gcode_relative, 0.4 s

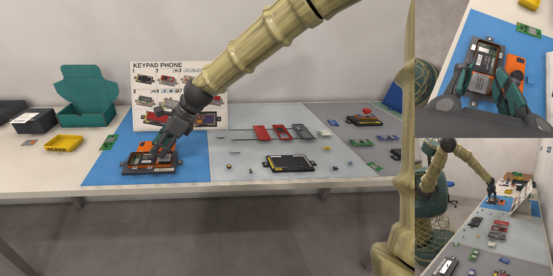R 695 -31 74, 15 56 -81, 97 -25 0, 46. Base. Camera 135 -26 469, 80 -24 -56, -29 -96 0

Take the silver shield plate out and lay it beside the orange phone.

G91 G1 X0.3 Y0.6 Z-4.2 A0.0 B0.0 C0.0 S42.0
